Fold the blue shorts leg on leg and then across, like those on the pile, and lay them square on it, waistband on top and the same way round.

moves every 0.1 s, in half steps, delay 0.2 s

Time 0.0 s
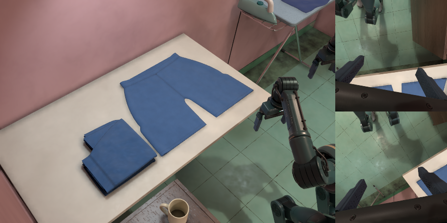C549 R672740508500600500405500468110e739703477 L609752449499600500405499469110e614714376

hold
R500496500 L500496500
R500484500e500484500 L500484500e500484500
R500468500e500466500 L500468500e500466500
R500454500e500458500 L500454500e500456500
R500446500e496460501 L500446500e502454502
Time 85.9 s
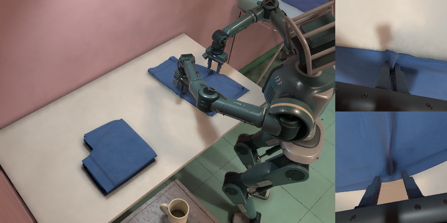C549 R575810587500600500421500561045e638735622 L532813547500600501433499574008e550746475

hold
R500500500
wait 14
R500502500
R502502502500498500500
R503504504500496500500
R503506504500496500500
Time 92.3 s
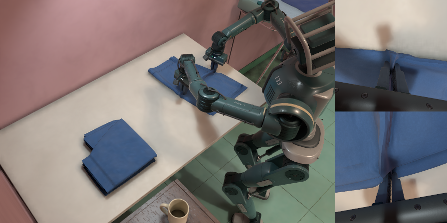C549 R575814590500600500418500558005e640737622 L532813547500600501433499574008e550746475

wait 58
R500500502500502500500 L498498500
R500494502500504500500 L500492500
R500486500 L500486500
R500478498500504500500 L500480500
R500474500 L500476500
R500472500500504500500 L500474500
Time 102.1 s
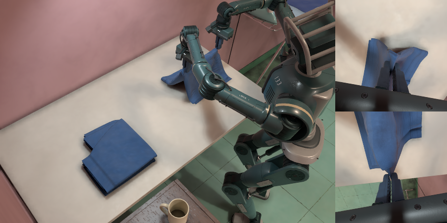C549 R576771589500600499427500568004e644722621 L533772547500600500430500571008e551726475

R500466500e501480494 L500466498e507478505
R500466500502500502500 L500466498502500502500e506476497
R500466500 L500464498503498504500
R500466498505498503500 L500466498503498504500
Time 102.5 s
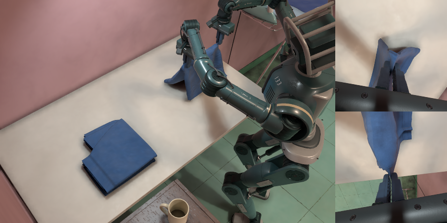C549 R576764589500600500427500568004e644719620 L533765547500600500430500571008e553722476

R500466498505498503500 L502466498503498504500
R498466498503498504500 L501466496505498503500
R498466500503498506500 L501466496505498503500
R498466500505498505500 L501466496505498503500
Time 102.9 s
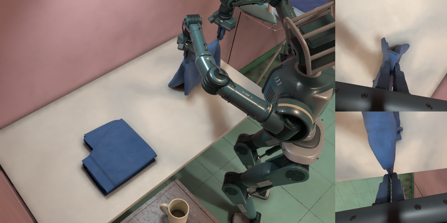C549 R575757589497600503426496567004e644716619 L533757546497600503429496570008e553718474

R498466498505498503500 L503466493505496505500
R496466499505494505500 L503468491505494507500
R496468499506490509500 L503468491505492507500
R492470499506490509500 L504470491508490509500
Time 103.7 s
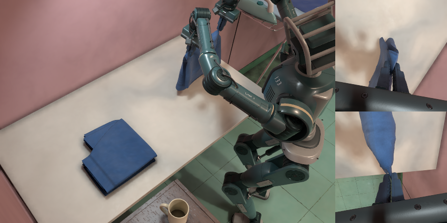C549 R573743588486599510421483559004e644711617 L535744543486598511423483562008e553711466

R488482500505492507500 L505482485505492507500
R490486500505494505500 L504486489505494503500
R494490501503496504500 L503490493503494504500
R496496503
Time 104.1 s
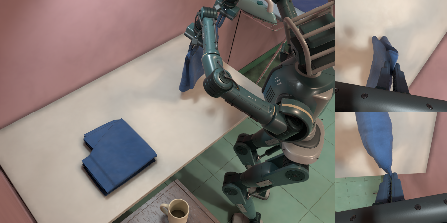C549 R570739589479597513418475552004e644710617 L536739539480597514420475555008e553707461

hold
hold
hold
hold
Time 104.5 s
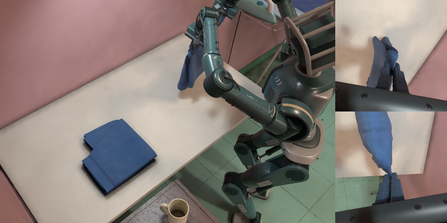C549 R569738589478597513418474551004e644710616 L536738539478597514419474553008e553706459

hold
hold
hold
hold
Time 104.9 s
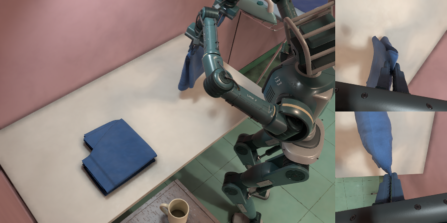C549 R569738589478597513418474551004e644710616 L536739539478597514419474553008e553706459

hold
hold
hold
hold
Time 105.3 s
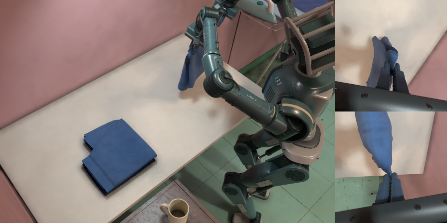C549 R569738589478597513418474551004e644710616 L536739539478597514419474553008e553706459

hold
hold
hold
hold
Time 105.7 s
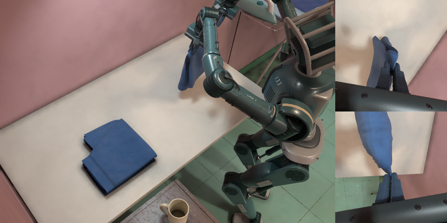C549 R569738589478597513418474551004e644710616 L536739539478597514419474553008e553706459

hold
hold
hold
hold
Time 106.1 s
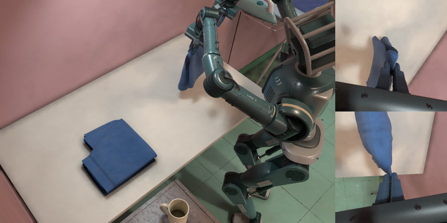C549 R569738589478597513418474551004e644710616 L536739539478597514419474553008e553706459

hold
hold
hold
hold
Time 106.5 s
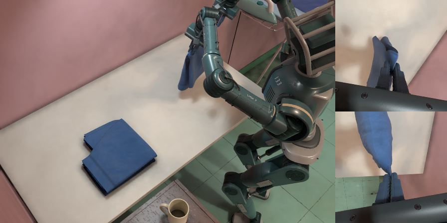C549 R569738589478597513418474551004e644710616 L536739539478597514419474553008e553706459

hold
hold
hold
hold
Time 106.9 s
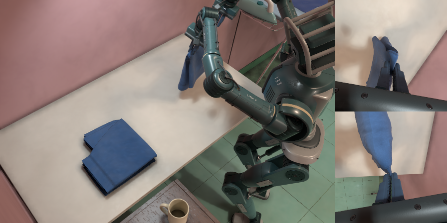C549 R569738589478597513418474551004e644710616 L536739539478597514419474553008e553706459

hold
hold
hold
hold
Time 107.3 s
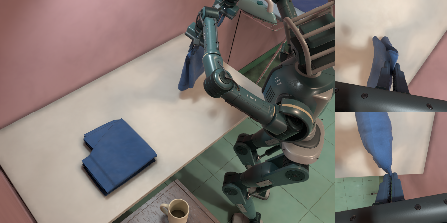C549 R569738589478597513418474551004e644710616 L536739539478597514419474553008e553706459

hold
hold
B501501501
B502503504
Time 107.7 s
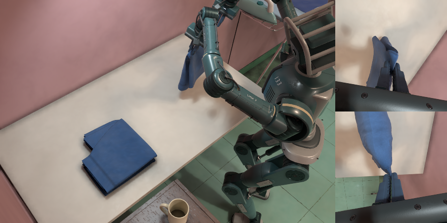C549 R569738589478597513418474551004e644710616 L536739539478597514419474553008e553706459

B503505507
R500498498 B505506509
B506507511
B506507512
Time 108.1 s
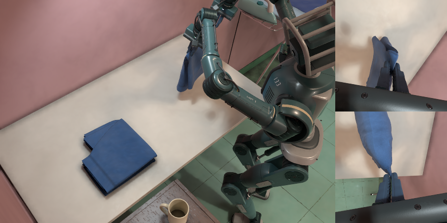C549 R566738587478597513417474550004e641710616 L534739536478597514419474552008e552706458

B505507511
B504506510
B504505508
B503503505
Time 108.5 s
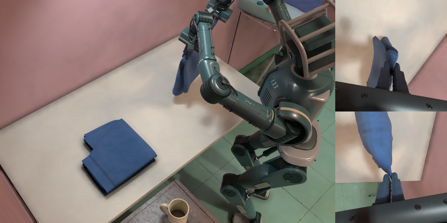C549 R560738582477597512415474547004e633710613 L529739530478597513417474549008e550706452

hold
hold
hold
hold
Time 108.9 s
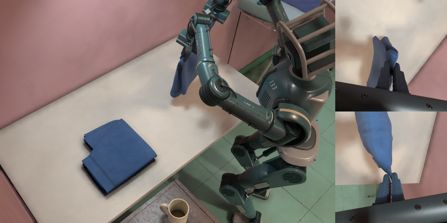C549 R557738580477597512415474546004e630710612 L527739528478597513416474548008e549706450

hold
hold
hold
hold
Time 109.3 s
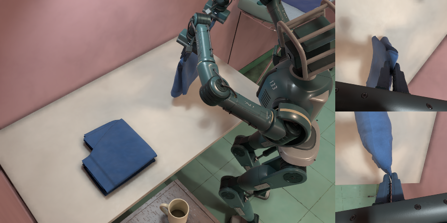C549 R557738580477597512415474546004e630710612 L527739528477597513416474548008e549706450

hold
hold
hold
hold
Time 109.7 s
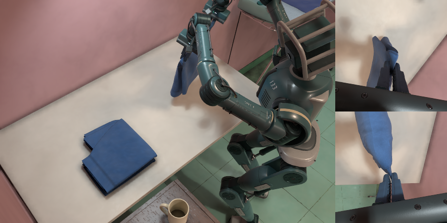C549 R557738580477597512415474546004e630710612 L527739528477597513416474548008e549706450

hold
hold
hold
hold
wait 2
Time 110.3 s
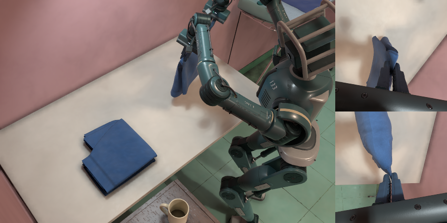C549 R557738580477597512415474546004e630710612 L527739528477597513416474548008e549706450

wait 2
B500501501
B500506503
B500514506
B499522509
B499528512
B499530513
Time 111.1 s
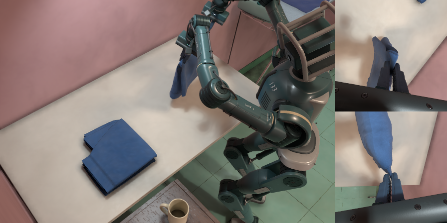C549 R555738575477597511414474545004e628710609 L526739523477597512416474547008e548706446

B499530512
B499527511
B499521509
B500514507
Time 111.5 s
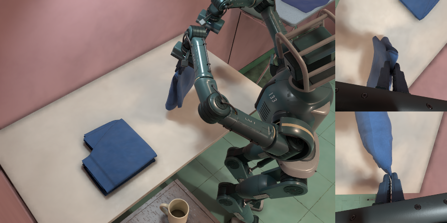C549 R548738559477597511413474541004e620710596 L521739505477597512414474544008e547706430

B500506504
B503504509
B509508522
B516515539
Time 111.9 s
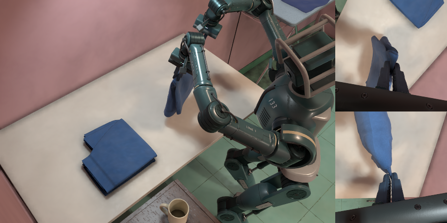C549 R545738552476597510412474540004e615709589 L519739498477597511413474542008e546706422

B521522554
B524526563
B525528567
B524526563
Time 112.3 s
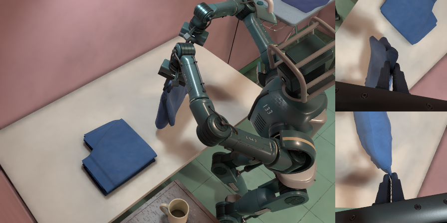C549 R526738533475597507407474528004e595710581 L507739477475597508408474531008e544706408

B521523556
B516518542
B510511527
hold
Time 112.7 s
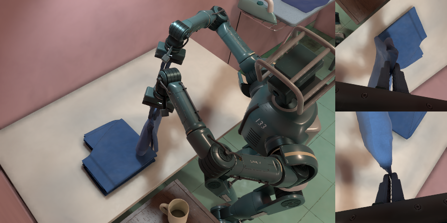C549 R503738502475597503404474510004e561709561 L495739443474597504404474513008e544706381

hold
B500500500
hold
hold
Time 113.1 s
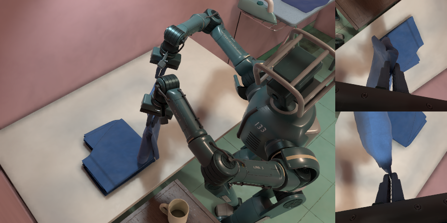C549 R500738497474597502404474508004e554709555 L494738438474597503404474510008e545706374

hold
hold
R500500500
hold
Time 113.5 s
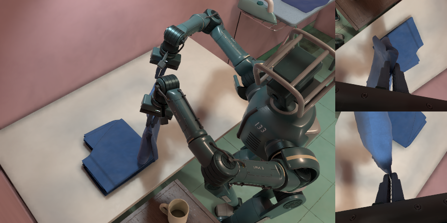C549 R500738497474597502404474507004e553710555 L494738437474597503404474510008e545706374

hold
hold
hold
hold
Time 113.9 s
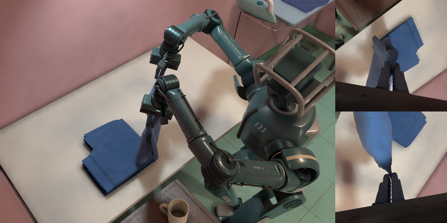C549 R500738496474597502404474507004e553710555 L494739437474597503404474510008e545706374

hold
hold
hold
hold
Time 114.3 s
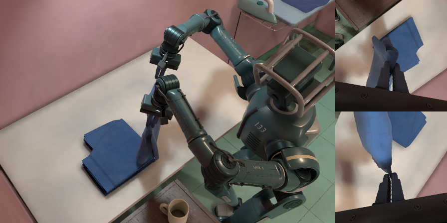C549 R500738496474597502404474507004e553710555 L494739437474597503404474510008e545706374

hold
hold
hold
hold
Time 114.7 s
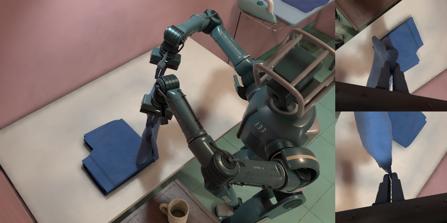C549 R500738496474597502404474507004e553710555 L494739437474597503404474510008e545706374

hold
hold
hold
hold
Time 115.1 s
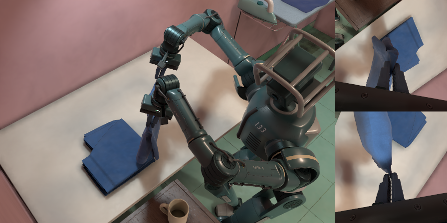C549 R500738496474597502404474507004e553710555 L494739437474597503404474510008e545706374

hold
hold
hold
hold
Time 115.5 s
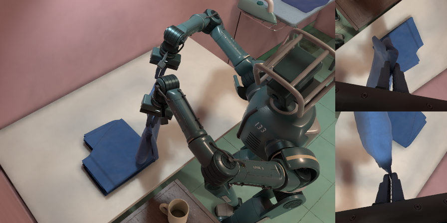C549 R500738496474597502404474507004e553710555 L494739437474597503404474510008e545706374

hold
hold
hold
hold
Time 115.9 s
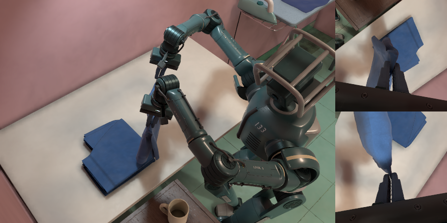C549 R500738496474597502404474507004e553710555 L494739437474597503404474510008e545706374

hold
hold
hold
hold
